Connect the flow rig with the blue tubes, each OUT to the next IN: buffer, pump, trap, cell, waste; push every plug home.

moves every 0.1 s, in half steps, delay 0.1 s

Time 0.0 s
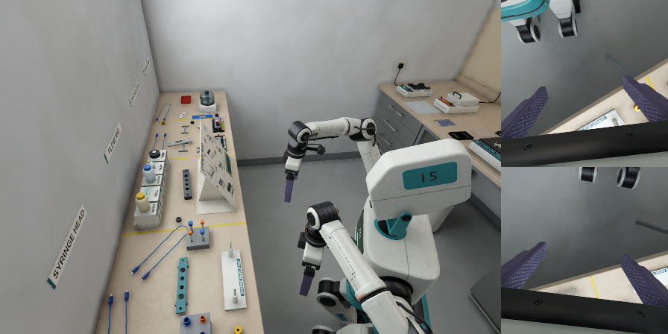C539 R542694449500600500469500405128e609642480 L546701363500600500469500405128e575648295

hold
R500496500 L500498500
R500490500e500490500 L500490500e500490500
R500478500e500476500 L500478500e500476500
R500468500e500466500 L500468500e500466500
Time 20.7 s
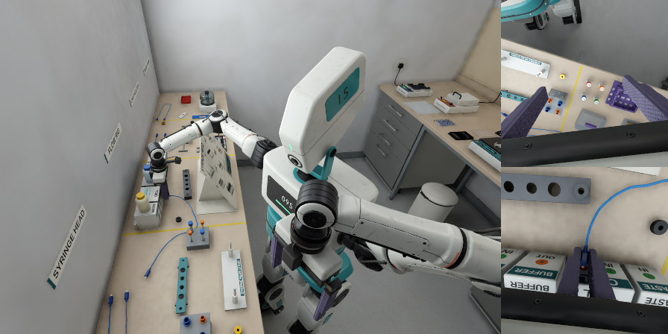C539 R402740480500600500514500401013e466656515 L526650324500600500557500418128e597596305

R462500495
R462502495498500513500
R459502494
R462500495
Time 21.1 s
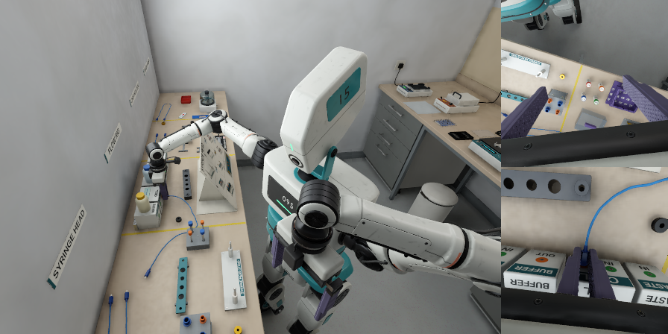C539 R401740480499600500514500401013e466656514 L527650324500600500557500418128e597596305

hold
R465502496498500513500
hold
hold
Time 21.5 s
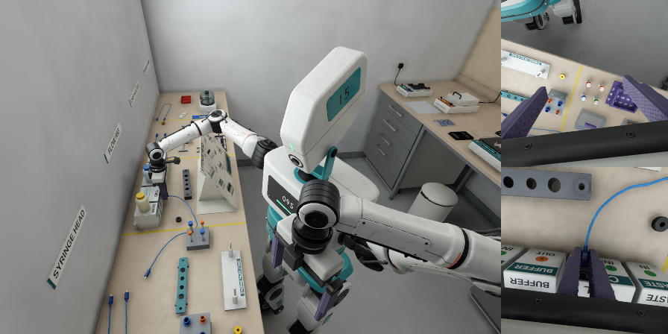C539 R401740480499600500514500401013e465656514 L527650324500600500557500418128e597596305

hold
R475500497498500508500
R485500498499500505500
R495500499499500503500
R503498501500500500500
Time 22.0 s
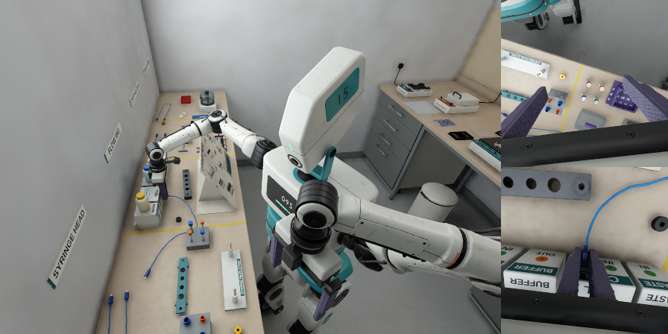C539 R401740480499600500514500401013e466656514 L526650324500600500557500418128e597597305

R504498500
hold
R505498501
hold
R505498501500500500513
hold
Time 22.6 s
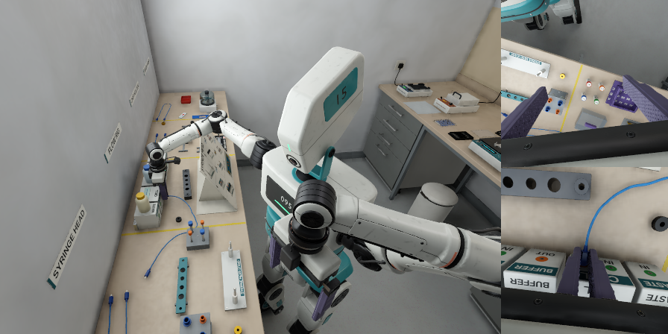C539 R401740480499600500514500401013e466656515 L526650324500600500557500418128e597596305

R505498501
hold
hold
hold
R500498500
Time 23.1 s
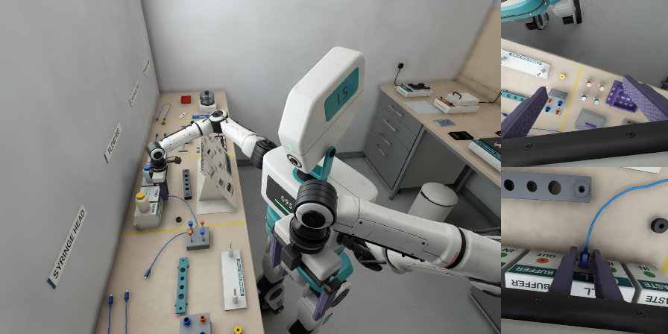C539 R402740480499600500514500401026e467656515 L526650324500600500557500418128e597596305

R502476499
R504450495
R509440480500494500500
R514444461502486499500
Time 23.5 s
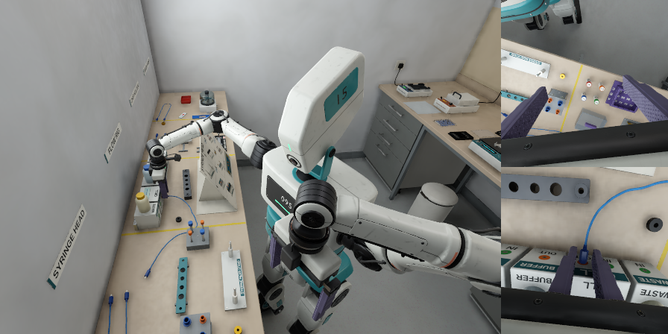C539 R402734480499600500514500401026e468657516 L526650324500600500557500418128e597596305

R518464440502476499500
R522486424501468497500
R525498417499464498500
R525500414500464500500
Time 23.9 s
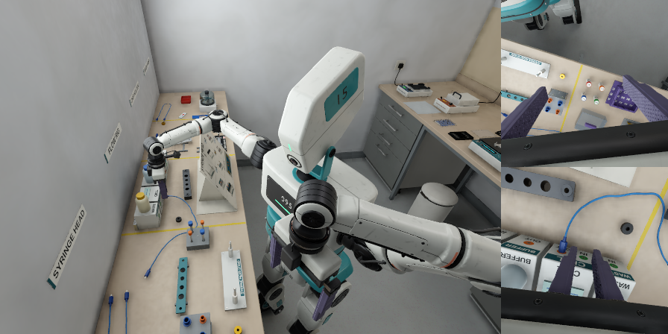C539 R406726468499600500531500405026e465655514 L526650324500600500557500418128e597596305

R526500416500466500500
R525500417499466498500
R520500418499464498500e464476461
R517498417500464500500e464470456
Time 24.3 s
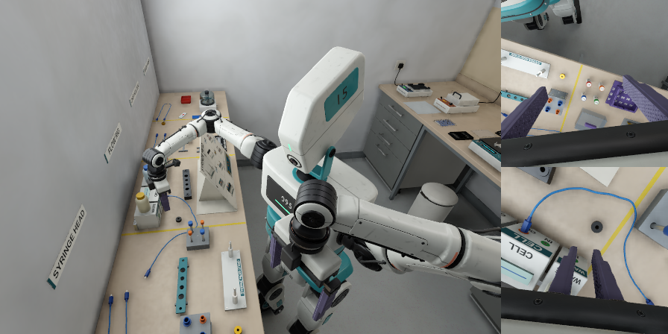C539 R411726449500600500555501416026e458652507 L526650324500600500557500418128e597596305

R512496416498466501500e462474448
R506496414500466500500e460480442
R499496414499466498500
R490494415499466498500
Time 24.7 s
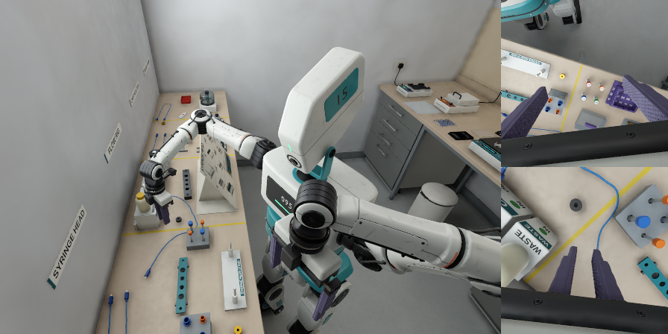C539 R414726430499600501575501434026e449646496 L526650324500600500557500418128e597596305

R484490416498464501500
R482490417498464501500
R480490416498466501500
R478492417500466500500
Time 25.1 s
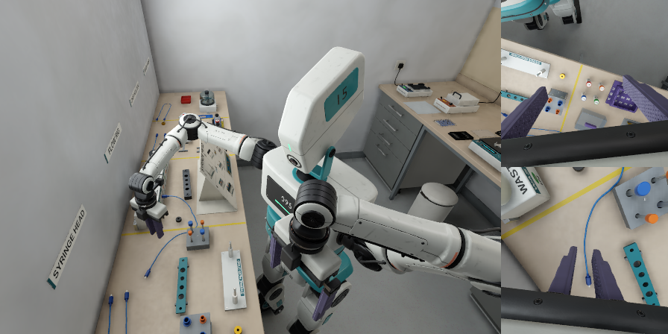C539 R412724414500600500589500454026e442643479 L526650324500600500557500418128e597596305

R478492417500472500500e484494419
R478490422498480501500e488492418
R483492438498488501500
R487496456
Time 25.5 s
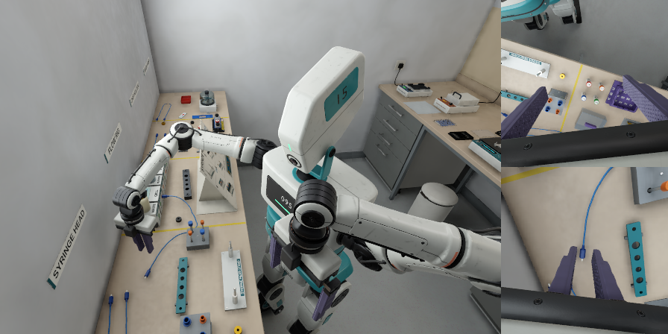C539 R407722396500600500597500476026e438642461 L526650324500600500557500418128e597596305

R491498477
hold
hold
hold
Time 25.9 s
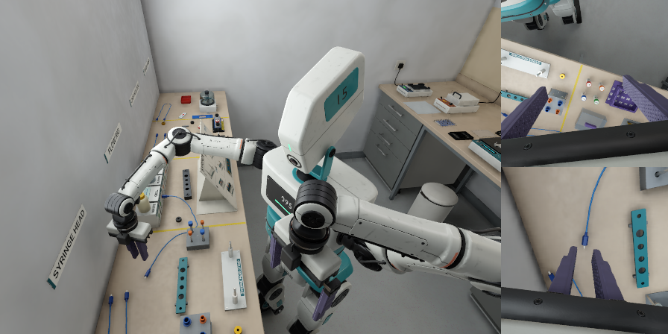C539 R405721387500600500598500479026e437642454 L526650324500600500557500418128e597596305

hold
R500524500
R503552501
R503574501500498500500
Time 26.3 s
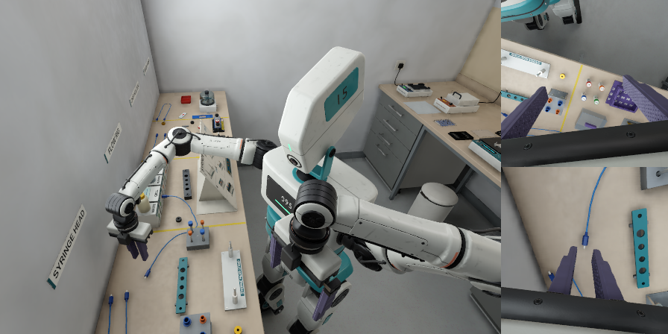C539 R405723387500600500598500479026e437643454 L526650324500600500557500418128e597596305

R500582500e498530492
R500580500500498500500
R502572499
R500556500
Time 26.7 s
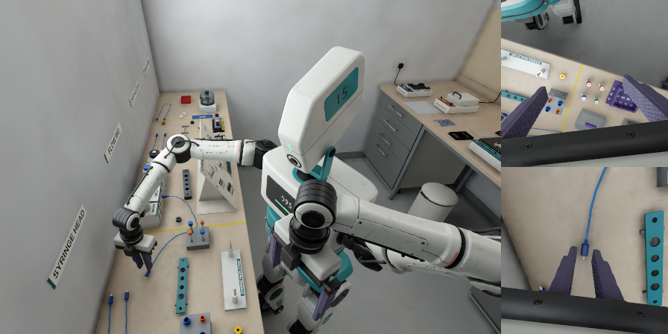C539 R405740388500600500598500480026e436650452 L526650324500600500557500418128e597596305

R500536500
R500516500
hold
hold
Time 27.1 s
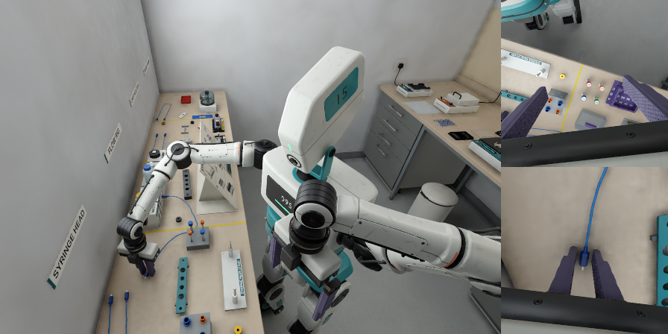C539 R405749388500600500598500481026e436655451 L526650324500600500557500418128e597596305

R500500500500500500474
hold
hold
hold
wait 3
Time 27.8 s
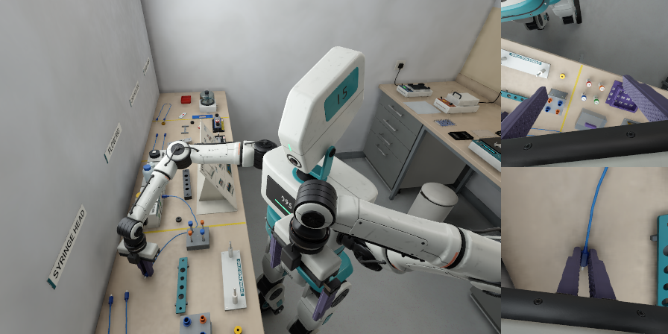C539 R405749388500600500598500481013e436655451 L526650324500600500557500418128e597596305

hold
R499474498
R500446500500502500500
R503426505500510500500e502458520
R506422513500518500500
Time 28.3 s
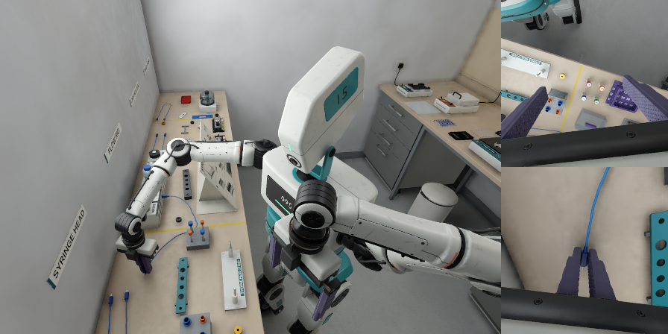C539 R405741388500600500598500479013e436652452 L526650324500600500557500418128e597596305

R509432530502526499500
R513446544502534499500
R517464555500536500500
R519478563500536500500
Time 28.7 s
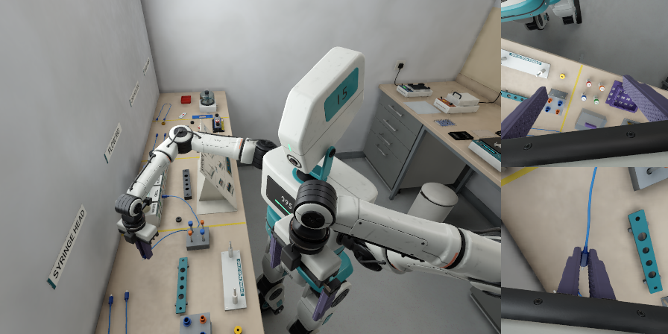C539 R407728393499600500592501461013e437644461 L526650324500600500557500418128e597597305

R521490569501536497500
R519498570501534497500e518492564
R519502570500534500500e522496566
R521500569500536500500
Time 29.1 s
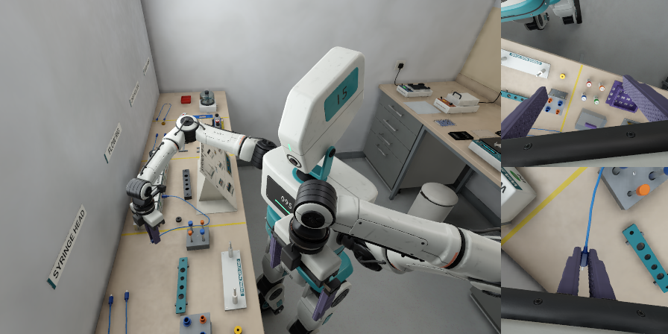C539 R412725410499600500576500435013e441642476 L526650324500600500557500418128e597596305

R519500570502536499500
R515500571502536499500
R509500572502536499500
R503500571499534498500
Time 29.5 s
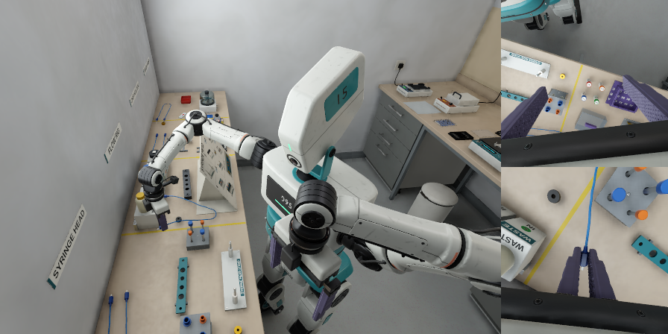C539 R416725426499600500555501417013e447644491 L526650324500600500557500418128e597596305

R496500570499534498500
R489502570502536499500
R480506568502536499500
R476516564501534502500
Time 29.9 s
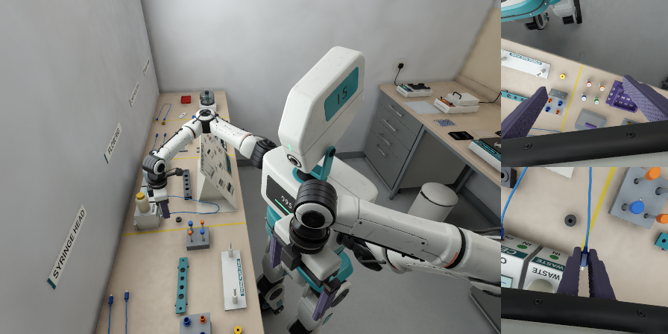C539 R414726441500600500531500405013e454649503 L526650324500600500557500418128e597596305

R477540551501526502500
R485560537500516500500
R491560520
R497546507
